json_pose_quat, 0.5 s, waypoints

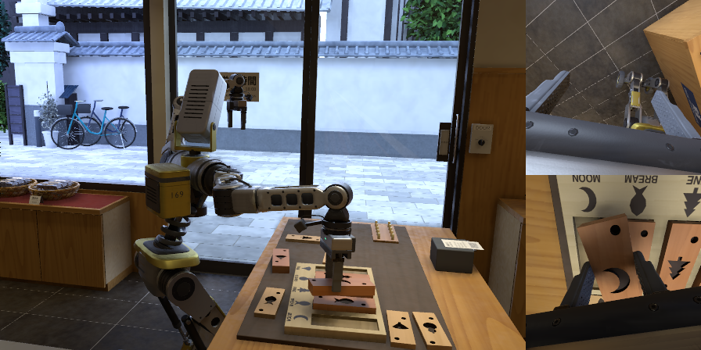R 48 -737 948, -6 -5 -100, 45 89 -7, 52. L 432 377 1220, 0 0 -100, 0 -100 0, 110. Base. Camera -669 -1504 1403, 55 82 -19, 83 -55 2
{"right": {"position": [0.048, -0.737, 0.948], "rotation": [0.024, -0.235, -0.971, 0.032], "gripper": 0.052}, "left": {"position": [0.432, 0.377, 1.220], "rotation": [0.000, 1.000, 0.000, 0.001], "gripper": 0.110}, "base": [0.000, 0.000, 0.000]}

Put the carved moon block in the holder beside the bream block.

{"right": {"position": [0.025, -0.777, 0.914], "rotation": [0.032, -0.354, -0.934, 0.034], "gripper": 0.041}}
